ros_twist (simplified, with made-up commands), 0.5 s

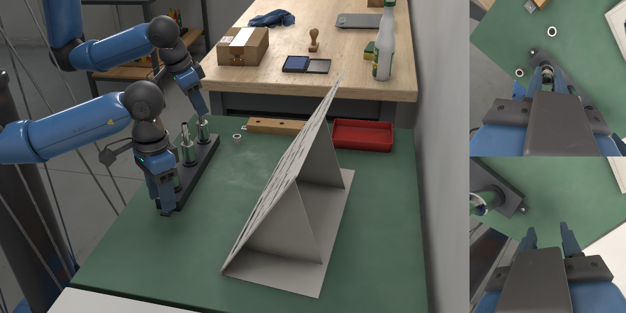R 380 -120 92, 0 0 -100, 75 -66 0, 46. L 364 214 133, 25 17 -95, 56 -83 0, 23. Base. Camera 743 -810 669, -23 81 -54, 97 24 -7

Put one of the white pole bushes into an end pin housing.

right_twist: {linear: {x: 0.000, y: 0.000, z: 0.000}, angular: {x: 0.00, y: 0.00, z: 0.00}}
right_gripper: {position: 0.046}
left_twist: {linear: {x: 0.000, y: 0.000, z: -0.024}, angular: {x: 0.00, y: 0.00, z: 0.00}}
left_gripper: {position: 0.000}
cmd_vel: {linear: {x: 0.000, y: 0.000}, angular: {z: 0.000}}
